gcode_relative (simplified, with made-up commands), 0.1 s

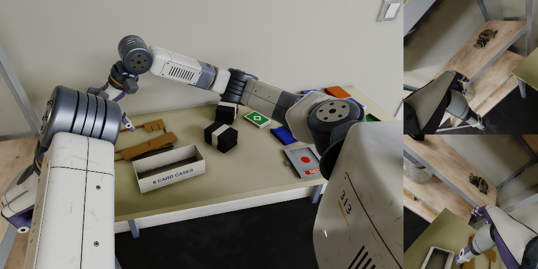R 588 -380 232, 1 0 -100, 98 22 1, 96, tips 15 -12 123, 23 106 124, 6 106 125, -10 40 67, -22 39 60. L 578 -76 299, 0 0 -100, -100 0 0, 72, tips 15 12 123, 15 -105 124, 6 -44 74, -10 -40 66, -22 -39 60. Base. Camera 335 188 671, 1 -78 -63, -100 2 -3

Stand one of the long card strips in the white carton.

T1 G91 G1 X2.7 Y-3.5 Z-4.0 A0.0 B0.0 C0.0 S88.5
T1 M100 (thumb) 0.1 10.7 0.9
T1 M100 (index) -0.1 -15.0 1.0
T1 M100 (middle) 0.0 -12.0 0.0
T2 G91 G1 X0.3 Y-2.3 Z-1.0 A-1.1 B0.3 C0.0 S60.2
T2 M100 (thumb) 0.1 -10.7 1.9
T2 M100 (index) -0.4 17.3 1.5
